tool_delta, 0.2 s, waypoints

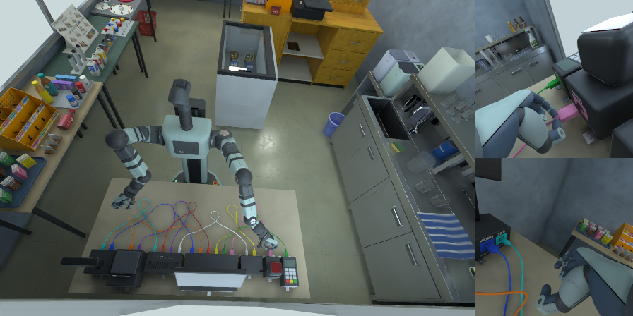R -489 1204 415, 0 91 -42, -100 1 0, 21, tips 14 16 90, 14 64 91, 5 36 63, -8 33 56. L 347 1299 244, 2 90 -44, -100 0 -6, 0, tips 13 -30 90, 16 -44 92, 6 -38 53, -8 -37 47. Base. Camera 1336, 10 83 55, 99 -12 0

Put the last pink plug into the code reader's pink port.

R500500500500500500499t500500500i500500500m500500500r500500500 L507503502500500500501t503486493i503513492m500500500r500500500 B500500500
